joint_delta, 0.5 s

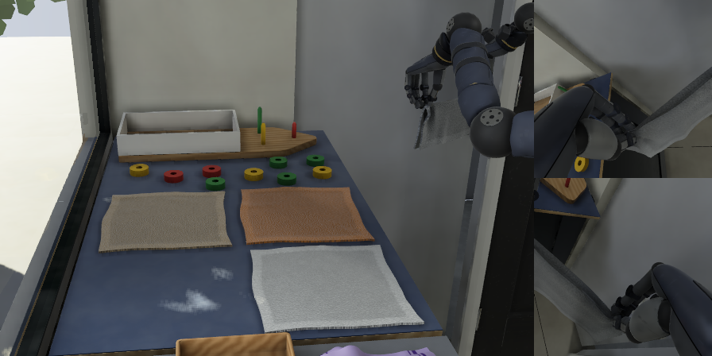R joints 76 14 -49 71 42 -87 30, 696 -70 1102, 0 2 -100, 98 18 0, 0, tips 12 36 124, 21 50 126, 4 52 126, -13 47 121, -28 49 109. L joints 76 22 -50 75 46 -86 31, 695 126 1103, 0 -2 -100, -99 14 0, 0, tips 18 -40 125, 23 -55 127, 5 -52 125, -12 -47 122, -28 -49 109. Torso joints 723. Base. Camera -224 1351 1544, 72 -57 -40, -62 -79 1

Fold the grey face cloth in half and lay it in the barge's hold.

R504494497493499496500499t507531486i498482491m501490495r500500500l500500500 L498504502504502501498500t500469485i496520492m500509495r500500500l500500500 B500500443
